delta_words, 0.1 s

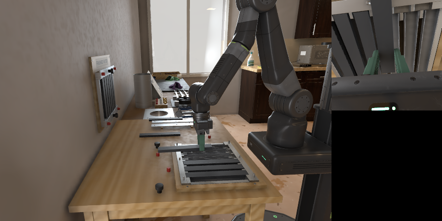R 136 393 790, 3 100 0, -1 0 100, 29. Base. Camera 464, -1 29 96, 100 3 0

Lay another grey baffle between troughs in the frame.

R right 56 up 2 away 1 tipright 1 close 29 B500500500
